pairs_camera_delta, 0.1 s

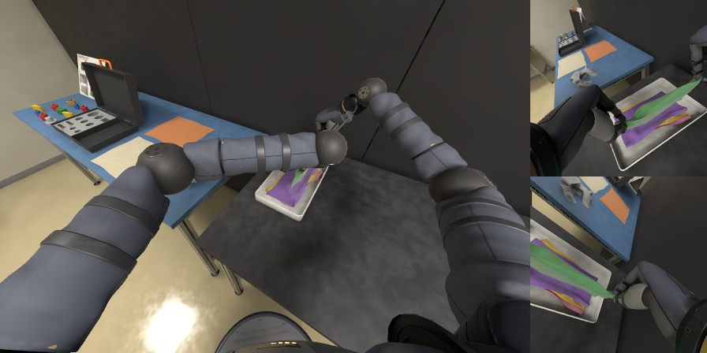R 221 -151 684, 9 61 78, -78 -44 44, 0, tips 10 41 125, 17 51 125, 6 45 63, -10 43 56, -22 42 51. L 104 -31 577, 24 44 86, 76 47 -45, 0, tips 13 -30 123, 18 -44 123, 7 -45 63, -10 -43 56, -22 -42 51. Base. Head -8 46. Camera 581, 0 -69 -72

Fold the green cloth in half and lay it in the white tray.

R: position x=+3 y=+0 z=-1 rotation rx=+0.1 ry=-0.1 rz=+0.1 thumb thumb_x=+8 thumb_y=+27 thumb_z=-10 index index_x=+5 index_y=-24 index_z=-11 middle middle_x=+0 middle_y=+0 middle_z=+0 ring ring_x=+0 ring_y=+0 ring_z=+0 little little_x=+1 little_y=-1 little_z=+1 | L: position x=+2 y=+1 z=+0 rotation rx=+0.0 ry=-0.1 rz=+0.1 thumb thumb_x=+4 thumb_y=-19 thumb_z=-6 index index_x=+4 index_y=+17 index_z=-9 middle middle_x=+0 middle_y=+0 middle_z=+0 ring ring_x=+0 ring_y=+0 ring_z=+0 little little_x=+0 little_y=+0 little_z=+0 | base forward=+0 left=+0 turn_left=+1.5
